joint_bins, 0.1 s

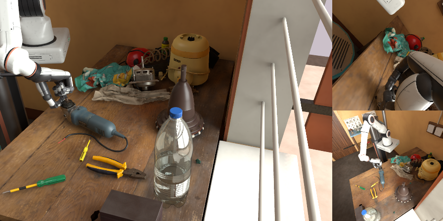R joints 85 35 110 9 80 160, 202 -403 824, 26 -11 -96, 41 91 1, 0, tips 24 55 155, 26 76 157, 9 62 92, -14 58 82, -30 58 74. Torso joints 534. Base. Camera 442 -1478 1511, 14 81 -56, 99 -15 3

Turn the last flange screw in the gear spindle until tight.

128 128 128 128 128 128 0 128 128 128 128 129 128 128 128 128 128 128 128 128 128 129 128 128 128 128
